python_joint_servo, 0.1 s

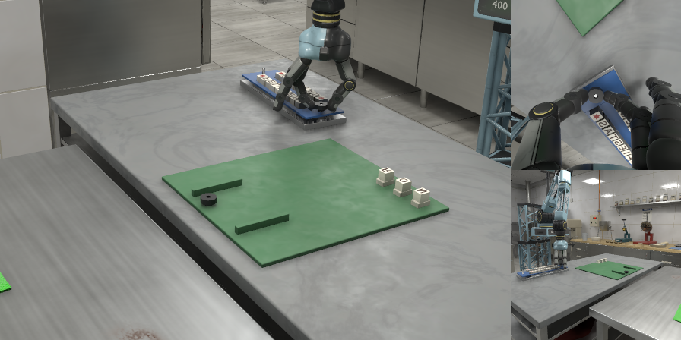R joints 21 42 -19 126 45 19 -22, 462 -312 54, 1 0 -100, 54 -84 0, 23, tips 0 -24 175, 30 94 176, 0 22 177, -30 96 176. Torso joints 655. Camera 1883 733 702, -68 -60 -42, -66 75 2
arm.servo_j([0.370, 0.734, -0.339, 2.196, 0.783, 0.329, -0.383])
arm.gripper.move(0.023)
arm.move_thumb(0.000, -0.024, 0.175)
arm.move_index(0.030, 0.094, 0.176)
arm.move_middle(0.000, 0.022, 0.177)
arm.move_ring(-0.030, 0.096, 0.176)
torso.move(0.655)

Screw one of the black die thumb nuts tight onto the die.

arm.servo_j([0.430, 0.710, -0.269, 2.200, 0.645, 0.303, -0.605])
arm.gripper.move(0.024)
arm.move_thumb(0.000, -0.025, 0.175)
arm.move_middle(0.000, 0.023, 0.177)
